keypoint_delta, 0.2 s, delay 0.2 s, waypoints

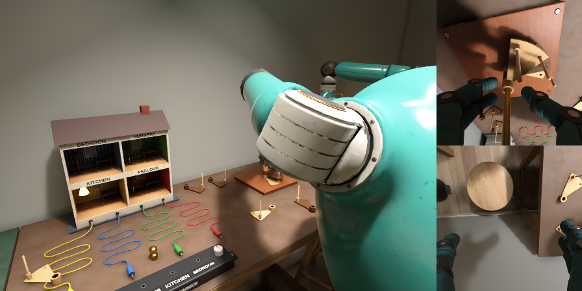R 463 225 1041, 0 100 0, -84 0 -55, 126, tips 0 -75 146, 12 74 147, -12 74 147. L 184 326 855, -34 93 -12, 33 0 -94, 30, tips 0 24 145, 12 -22 147, -12 -23 147. Base. Camera 1183, -1 29 96, 100 2 0

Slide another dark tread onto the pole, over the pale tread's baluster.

R500500499500499501500500501 L543414496501500495498500504t500500500i500500500m500499500 B500500500
